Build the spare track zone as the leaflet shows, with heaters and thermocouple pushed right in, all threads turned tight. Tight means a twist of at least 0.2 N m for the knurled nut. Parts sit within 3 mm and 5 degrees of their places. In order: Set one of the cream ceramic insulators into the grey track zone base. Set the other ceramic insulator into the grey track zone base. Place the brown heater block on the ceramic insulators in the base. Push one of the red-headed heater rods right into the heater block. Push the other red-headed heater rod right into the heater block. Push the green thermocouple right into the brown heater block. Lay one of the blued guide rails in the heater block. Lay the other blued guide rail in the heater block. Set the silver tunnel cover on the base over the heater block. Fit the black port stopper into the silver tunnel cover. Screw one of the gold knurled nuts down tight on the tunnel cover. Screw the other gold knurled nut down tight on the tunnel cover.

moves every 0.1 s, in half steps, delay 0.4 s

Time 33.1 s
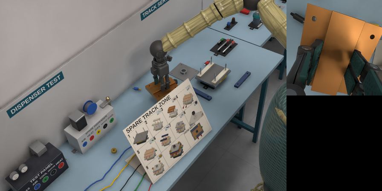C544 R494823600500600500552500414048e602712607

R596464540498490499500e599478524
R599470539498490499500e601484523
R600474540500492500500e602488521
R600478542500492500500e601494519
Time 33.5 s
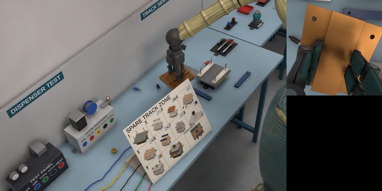C544 R514815608500600500557500418048e622705614

R598482541500490500500e600498516
R600486542501490498500e604504513
R600490540501492498500
R601492543500492500500
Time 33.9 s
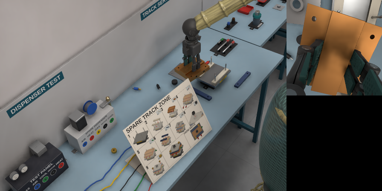C544 R533810616500600500563500422048e644701619

R600494542500490500500e606518508
R597494538500490500500e602522506
R584504533500492500500e586524503
R567512527501494498500
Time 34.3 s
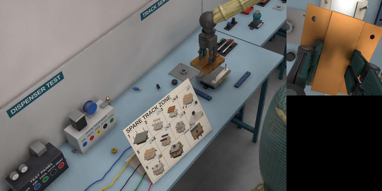C544 R557808625500600500568500427048e666702622

R539522515501494498500
R513520506
R501512498500498500500
hold
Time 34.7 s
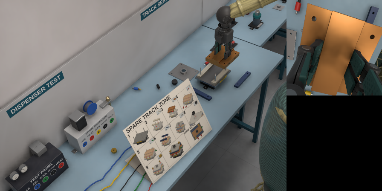C544 R577809634499600500573500432048e688707623

hold
hold
hold
hold
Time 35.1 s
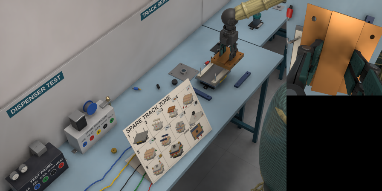C544 R582815636500600499575500434048e692710624

R499490497
R497490497
R497490497
hold
hold
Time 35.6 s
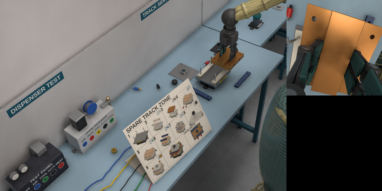C544 R582815636500600500575500434048e692710624

R485492494
R467494490
R447496487e447496507
R437496485
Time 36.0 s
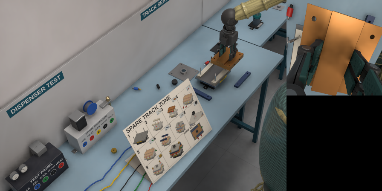C544 R582815636500600500575500434048e692709624

R439498484
R447496485
R465500489
R481502494
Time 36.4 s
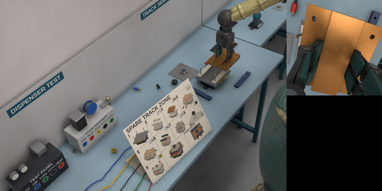C544 R575815635500600500575500434048e685709625

R495500498
hold
R501492498
hold
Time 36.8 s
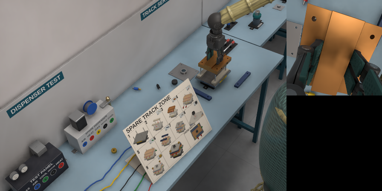C544 R564817632500600500575500434048e673708625

hold
R501496498
R501500498
R501504498
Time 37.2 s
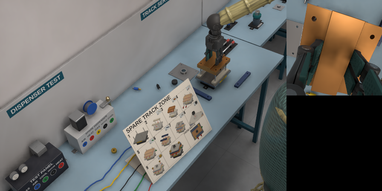C544 R564818632500600500575500434048e672708626

R501504498e497508503
R499504497e498508504
R499502497
R501502498
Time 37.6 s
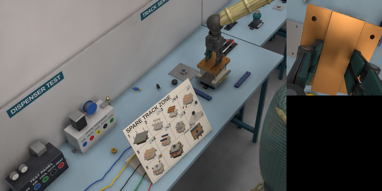C544 R564819632500600499575500434048e671708626

R501502498
R502504496
R501504498
R501502498
